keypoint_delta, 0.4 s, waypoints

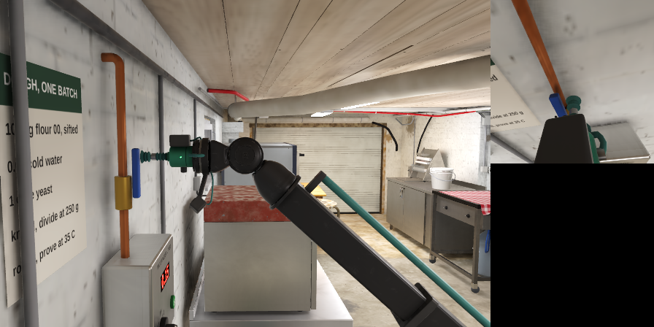R -194 50 734, -100 0 -2, -2 0 100, 40. Camera 1713, 0 9 100, 100 0 0

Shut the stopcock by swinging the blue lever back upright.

R561510514499501500500501500
